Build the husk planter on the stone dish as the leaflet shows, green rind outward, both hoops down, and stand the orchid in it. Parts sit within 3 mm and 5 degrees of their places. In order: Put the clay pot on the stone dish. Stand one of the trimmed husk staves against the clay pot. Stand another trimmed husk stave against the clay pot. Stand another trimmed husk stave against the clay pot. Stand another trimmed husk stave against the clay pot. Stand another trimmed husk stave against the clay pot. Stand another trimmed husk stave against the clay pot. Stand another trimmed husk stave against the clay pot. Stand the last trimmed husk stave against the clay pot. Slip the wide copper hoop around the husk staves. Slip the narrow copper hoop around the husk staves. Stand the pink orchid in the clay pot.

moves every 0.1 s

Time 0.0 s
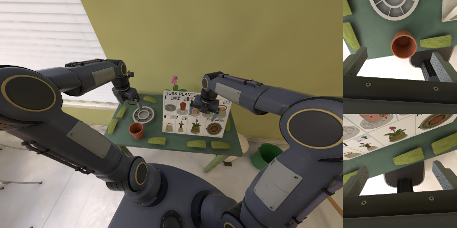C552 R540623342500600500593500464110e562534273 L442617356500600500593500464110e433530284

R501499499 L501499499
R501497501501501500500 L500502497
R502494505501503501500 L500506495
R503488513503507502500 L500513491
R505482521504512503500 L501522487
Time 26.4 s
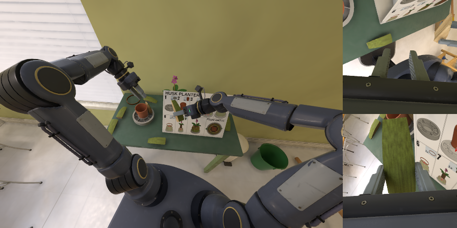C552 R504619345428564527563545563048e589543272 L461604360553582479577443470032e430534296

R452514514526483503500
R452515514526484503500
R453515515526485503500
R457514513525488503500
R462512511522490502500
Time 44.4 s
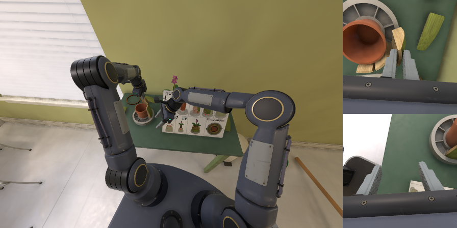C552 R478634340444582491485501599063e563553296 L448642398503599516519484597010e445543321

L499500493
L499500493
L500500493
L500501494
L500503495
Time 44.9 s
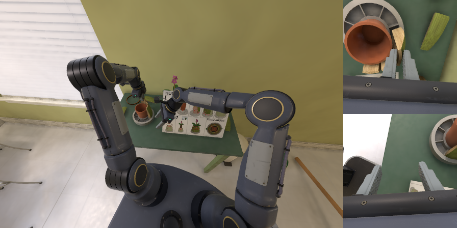C552 R478634340444582491485500599063e563553296 L448643395504599515519485597010e444542320

L499505496
L500505497
L500505498
L501504499e497503504
L501505499
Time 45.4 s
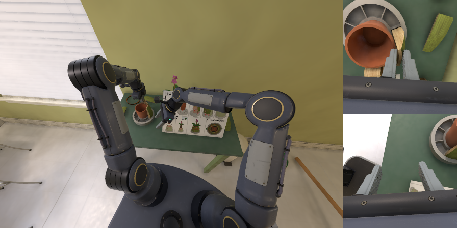C552 R478634340444582491485500599063e563553296 L447646395504599515519485597010e444543321

L501505499
L500505499
L500504499
L501504499
L501502499
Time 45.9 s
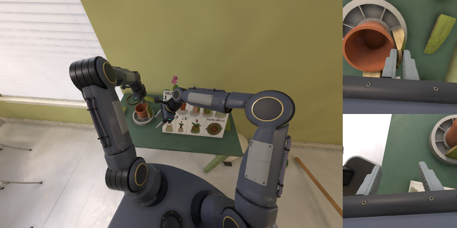C552 R478634340444582491485501599063e563554296 L448649395504599515519485597010e443545322

hold
hold
L501500499500500500513
hold
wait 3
L500499499
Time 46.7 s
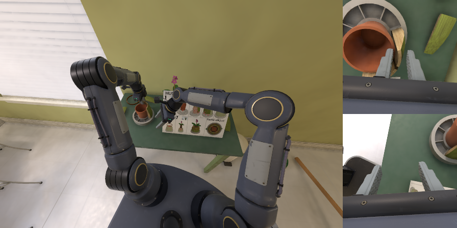C552 R478634340444582491485501599063e563554296 L448649395504599515519485597023e444545322

R500498498
R499495496 L500496499
R499491493 L501493499
R498486490 L501487498
R497484490 L501482498
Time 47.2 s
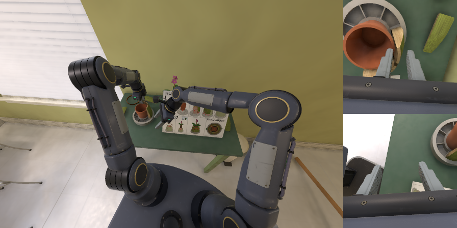C552 R477630338444582491485500599063e563551295 L448646395504599515519485597023e443544321

R497486491 L500475499
R498489492 L500470499
L501471499
L501474499
R501499499 L500481499
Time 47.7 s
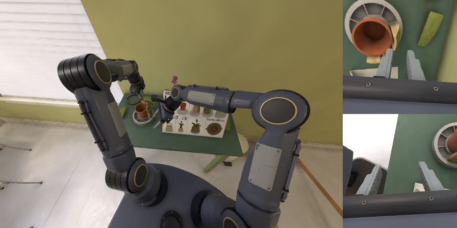C552 R476627335444582491485500599063e563549292 L448633395504599515519485597023e443540316

L500487498
hold
L501497499
hold
hold
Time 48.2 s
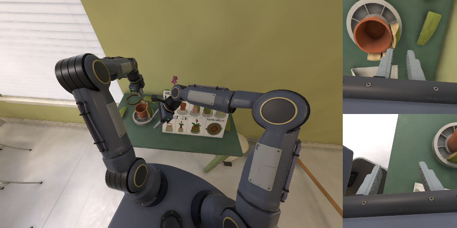C552 R476627336444582491485500599063e563549292 L448630395504599515519485597023e443539315

B501499500
B508494500
B521486500
B534477500
B543470499
